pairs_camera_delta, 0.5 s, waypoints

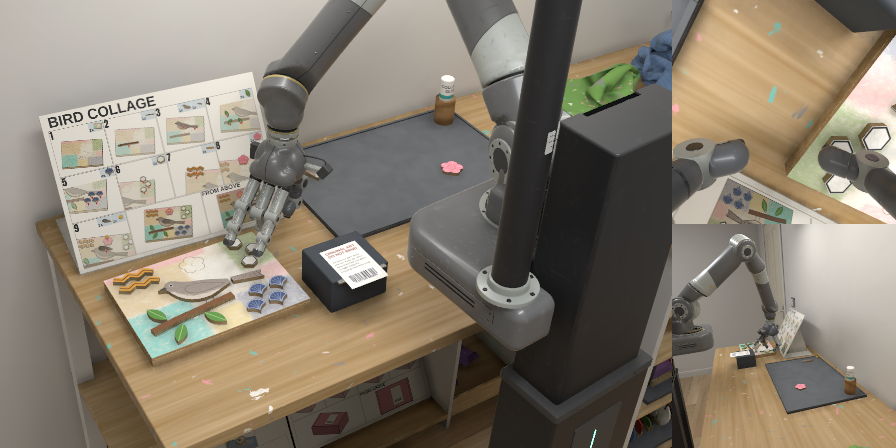R -112 -5 1799, -8 85 52, -46 43 -77, 51, tips 0 -38 160, 30 122 159, 0 36 162, -30 124 157. Base. Camera 1136, 3 -80 -60

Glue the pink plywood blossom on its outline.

position x=+151 y=-57 z=+82 rotation rx=+0.0 ry=+14.7 rz=+10.1 grip=+1 thumb thumb_x=+0 thumb_y=+0 thumb_z=-1 index index_x=+0 index_y=+4 index_z=-4 middle middle_x=+0 middle_y=+0 middle_z=+0 ring ring_x=+0 ring_y=-1 ring_z=+1 | base forward=+0 left=+0 turn_left=+0.0
